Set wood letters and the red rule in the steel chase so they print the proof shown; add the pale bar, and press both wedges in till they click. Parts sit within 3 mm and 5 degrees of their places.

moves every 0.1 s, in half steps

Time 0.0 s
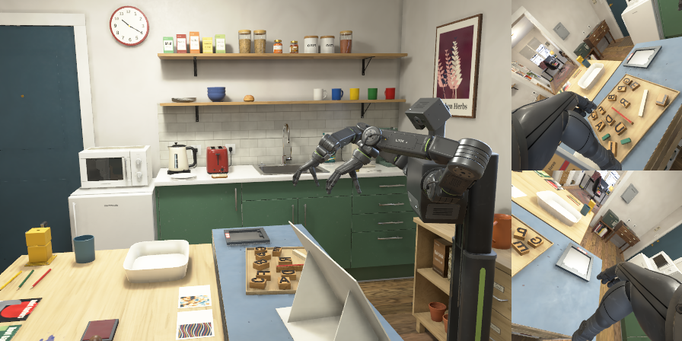C509 R553586712500600500401500515081t513490603i518589604m503590605r489590602l476588586e627537765 L572571605500600500599500486081t513510603i518411604m503410605r489410602l476412586e648537547

R503498500 L503498500
R501494501 L503494500
R501484501e499486499 L503484500e499484501
R501468501e499470499 L501466501e499466501
R504450501e500454500 L503448503e499450501
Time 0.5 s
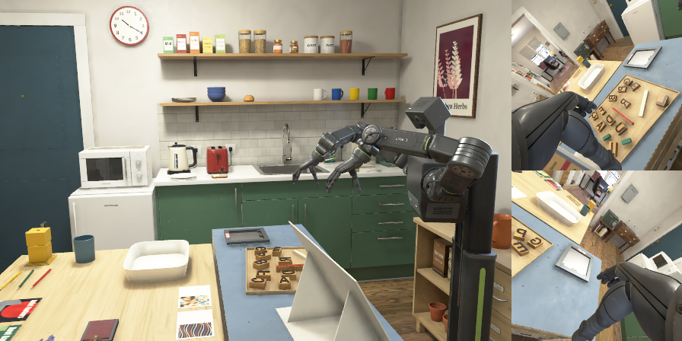C509 R553584712500600500401500514081t513490603i518589604m503590605r489590602l476588586e627535765 L572568605500600500599500486081t513510603i518411604m503410605r489410602l476412586e648535547

R504434501e500444500 L504434501e499440504
R504432501e500442500 L504432501e500438503
R501436501e499442499 L504436501e500438503
R501444501e499444499 L501444501e499442501
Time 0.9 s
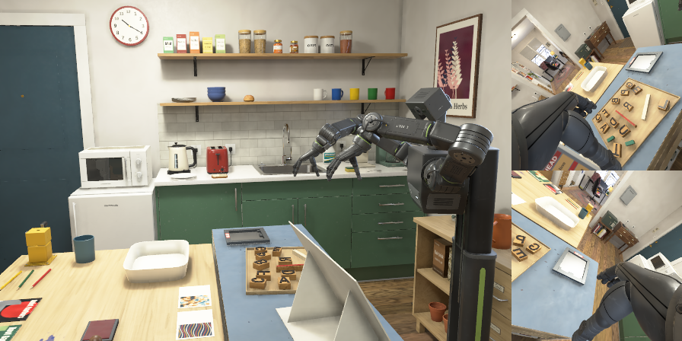C509 R553574712500600500401500515081t513490603i518589604m503590605r489590602l476588586e627526765 L572558605500600500599500486081t513510603i518411604m503410605r489410602l476412586e648525548

R503444500e499446499 L501444501e499442501
R503446500e499446499 L501446501e499444501
R504446501e499448499 L504446501e499446501
R504448501e499448499 L504448501e499446501
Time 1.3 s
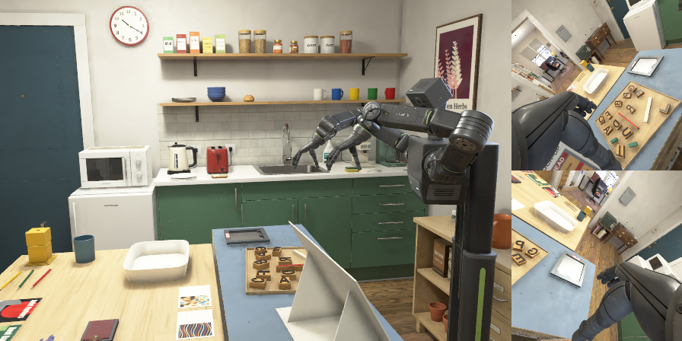C509 R553565712500600500401500514081t513490603i518589604m503590605r489590602l476588586e627517765 L572549605500600500599500486081t513510603i518411604m503410605r489410602l476412586e648516548

R504448501e497450500 L504448501e497448500
R501456501e497450500 L503456500e496450499
R501470501e496462501 L503468500e497462497
hold
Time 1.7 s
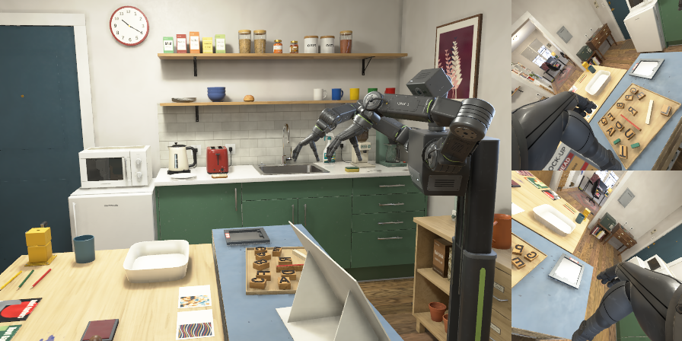C509 R553558712500600500401500515081t513490603i518589604m503590605r489590602l476588586e627509765 L572542605500600500599500486081t513510603i518411604m503410605r489410602l476412586e648509547

hold
hold
hold
B501500501
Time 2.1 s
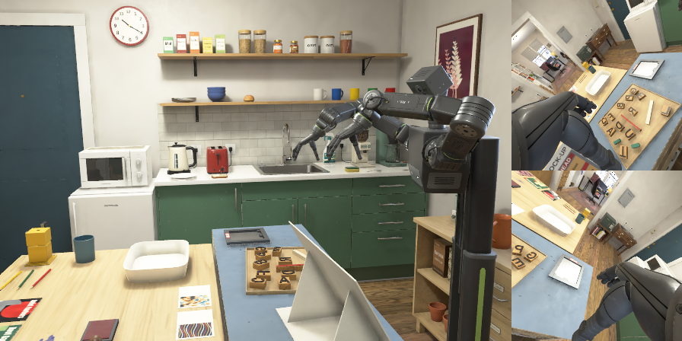C509 R553557712500600500401500514081t513490603i518589604m503590605r489590602l476588586e627508765 L572542605500600500599500486081t513510603i518411604m503410605r489410602l476412586e648508547

B505500509
B512500522
L499500501 B520499537
B527499550
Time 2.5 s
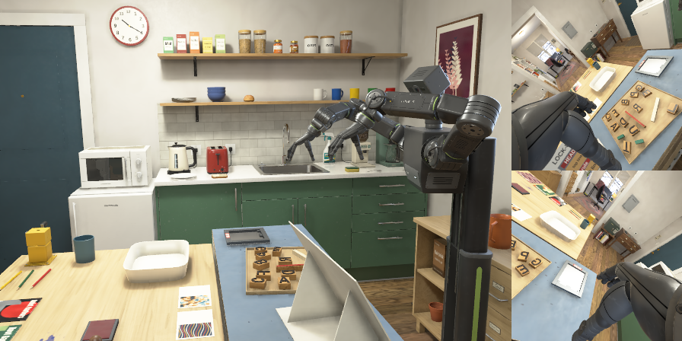C509 R544557703500600500400500507081t513490603i518589604m503590605r489590602l476588586e617508763 L572541597500600500600500493081t513510603i518411604m503410605r489410602l476412586e650507546

B533500561
B537500569
B540500575
B541501577
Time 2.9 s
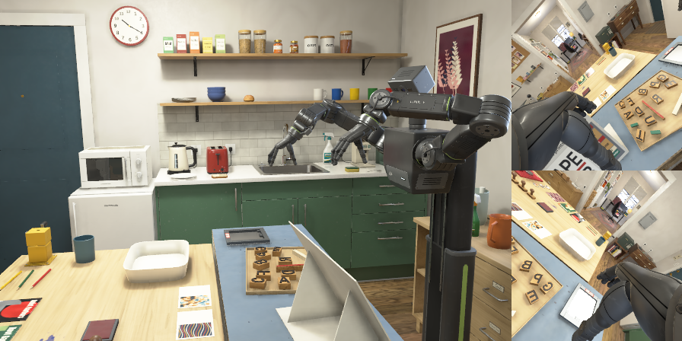C509 R523557675500600500401500487081t513490603i518589604m503590605r489590602l476588586e584508749 L571542577500600500599500514081t513510603i518411604m503410605r489410602l476412586e658507543

B541501575
B538500570
B534500563
B528500552
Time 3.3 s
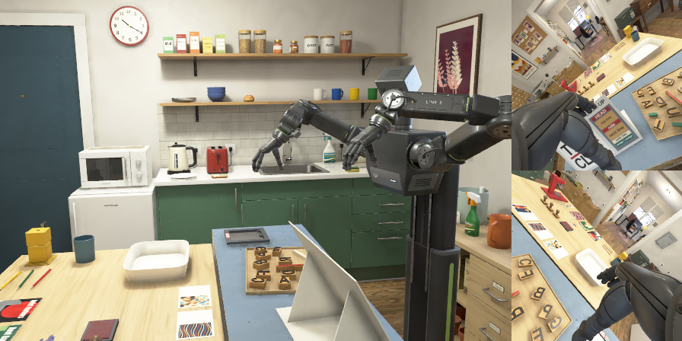C509 R509557644500600500405500468081t513490603i518589604m503590605r489590602l476588586e553508728 L575542558500600500595500533081t513510603i518411604m503410605r489410602l476412586e668508541

B521500539
B513499525
hold
hold
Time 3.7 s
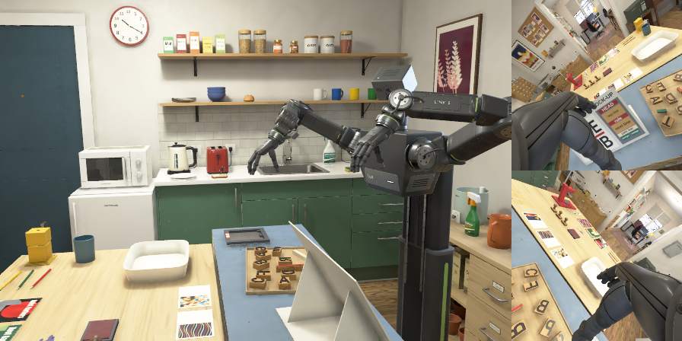C509 R506557634500600500408500462081t513490603i518589604m503590605r489590602l476588586e542508718 L577542552500600501592500538081t513510603i518411604m503410605r489410602l476412586e672508541

hold
hold
hold
hold
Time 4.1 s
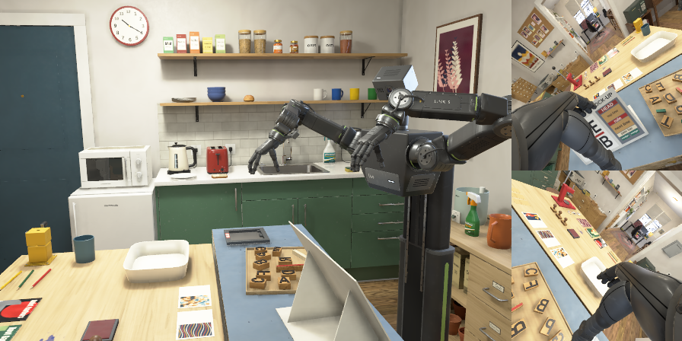C509 R506557634500600500408500462081t513490603i518589604m503590605r489590602l476588586e543508718 L577542552500600500592500538081t513510603i518411604m503410605r489410602l476412586e672507541

hold
hold
hold
hold
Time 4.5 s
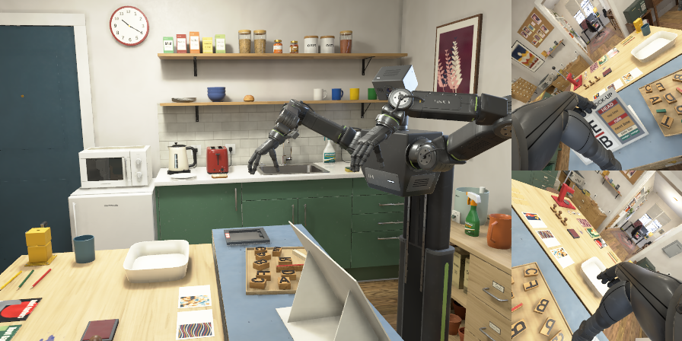C509 R506557634500600500408500462081t513490603i518589604m503590605r489590602l476588586e543508718 L577541552500600500592500538081t513510603i518411604m503410605r489410602l476412586e672507541

Ri501500500r500491501l500498501
Rm501500500r500464495l502480506
Ri502500500m502500500r502446473l505455497
Rr502457456l506449473
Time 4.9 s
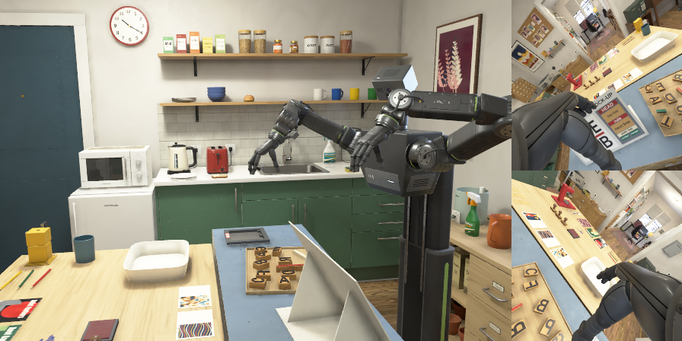C509 R506557634500600500408500462081t513490603i519589604m505590605r490542587l479553589e543508718 L577542552500600500592500538081t513510603i518411604m503410605r489410602l476412586e672507541

Rl503468461
Rl502490471
Rl501500488
Rr500500496l501500495
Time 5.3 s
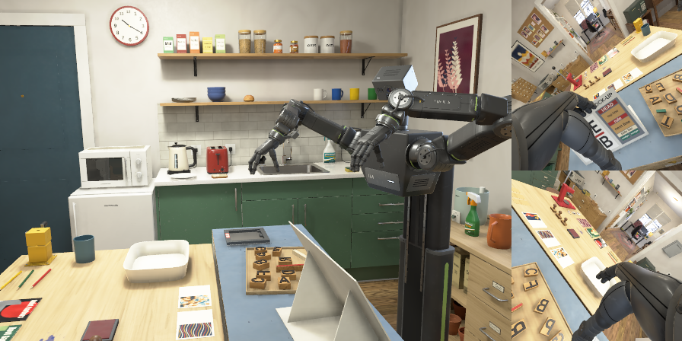C509 R506557634500600500408500462081t513489603i520589604m505590605r491533559l482533553e543508718 L577541552500600500592500538081t513510603i518411604m503410605r489410602l476412586e672507541

Rr500500498l500500498 L489508483
Rr500500498l500500498 L471522453
Rr500500499 L452544416
Rl500500499 L440564386
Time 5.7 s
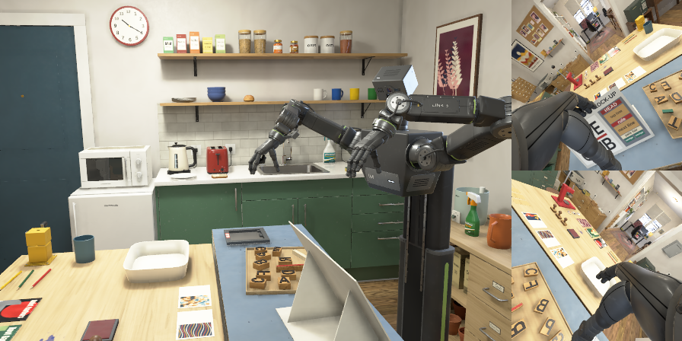C509 R506557634500600500408500462081t513489603i520589604m505590605r491533556l482533551e543508718 L572546544500600501592499538081t513510603i518411604m503410605r489410602l476412586e669508540

Rr500501499 L440584374
L452596377
L471608395
L492616414
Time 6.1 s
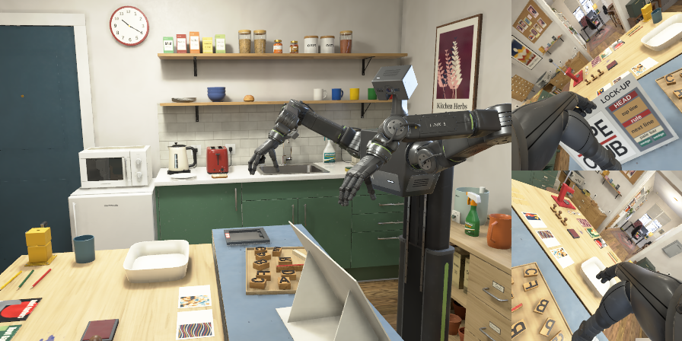C509 R506557634500600500408500462081t513489603i520589604m505590605r491534556l482533550e543508718 L564561525501600501592499538081t513510603i518411604m503410605r489410602l476412586e662512537

L508612437
L518600455
L518574472
L513542488
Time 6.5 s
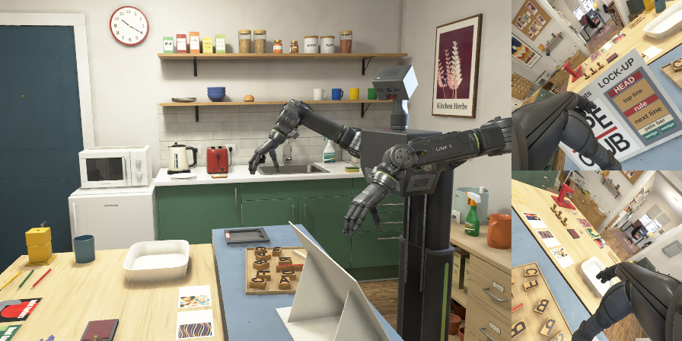C509 R506557634500600500408500462081t513489603i520589604m505590605r491534556l482533550e543508718 L566577517500600501592500538081t513510603i518411604m503410605r489410602l476412586e662520534

hold
hold
hold
hold
hold
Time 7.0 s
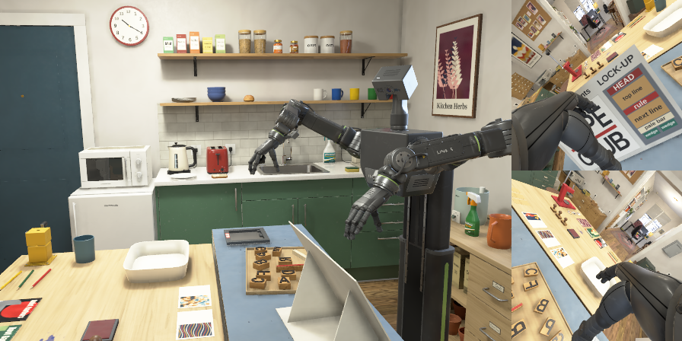C509 R506557634500600500408500462081t513489603i520589604m505590605r491534556l482533550e543508718 L567578516500600500592500538081t513510603i518411604m503410605r489410602l476412586e662521533

hold
hold
L504496504
hold
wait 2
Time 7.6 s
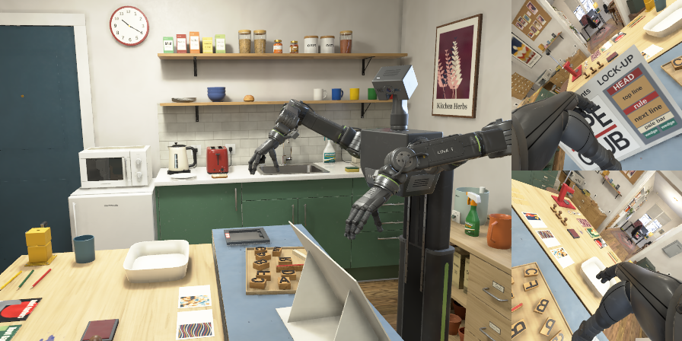C509 R506557634500600500408500462081t513489603i520589604m505590605r491534556l482533550e543508718 L567578517500600500592500538081t513510603i518411604m503410605r489410602l476412586e663521533

hold
R503502500499500499500
R510508490493500493500
R526518472486498483500
R545530449475498468500e486520483
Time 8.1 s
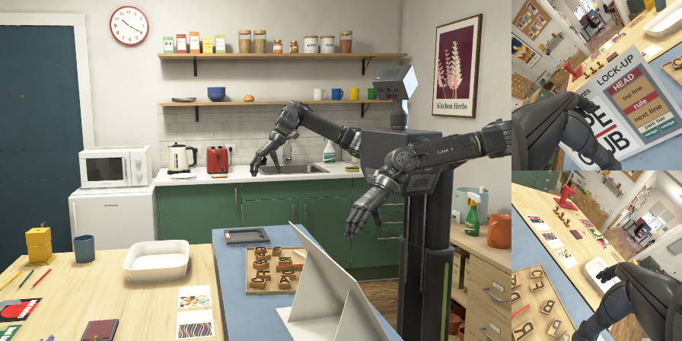C509 R508559631505600496408503461081t513489603i520589604m505590605r491534556l482533550e542509718 L567578517500600500592500538081t513510603i518411604m503410605r489410602l476412586e663521533

R567538422461498451500e482528476
R588542399448500434500e477540470
R607534378435506418500e472554465
R620518362426516399500e470568460
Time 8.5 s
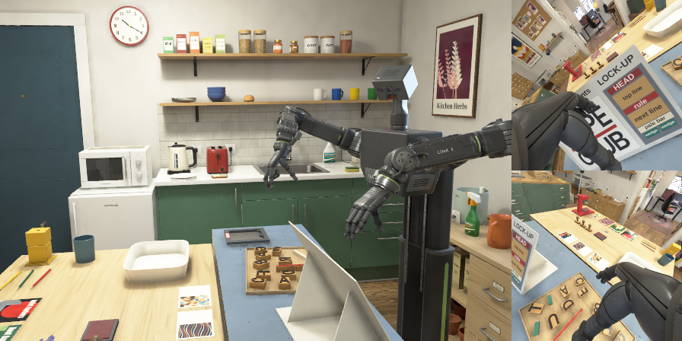C509 R524565613540586469413525458081t513489603i520589604m505590605r491534556l482533550e539514713 L567578516500600500592500538081t513510603i518411604m503410605r489410602l476412586e663521533

R620494354418528380500e468584456
R608468352414540361500e470598454
R574446357413556343500e473614451
R522436370414572327500e480626453
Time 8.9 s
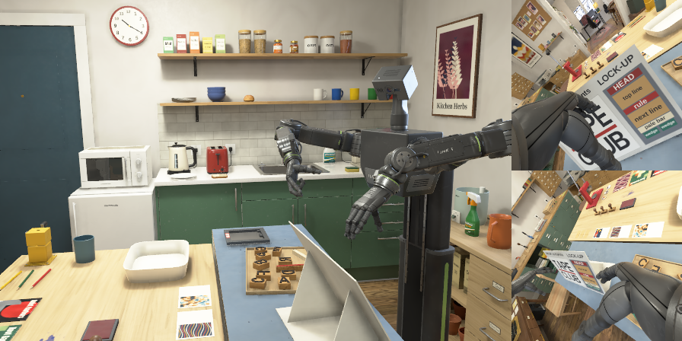C509 R541558588570516430439564454081t513489603i520589604m505590605r491534556l482533550e534527705 L567578516500600500592500538081t513510603i518411604m503410605r489410602l476412586e663521533

R464450390422588312500e487636449
R413488415433600306500
R388548438450610307500
R392620460471616314500e521628427
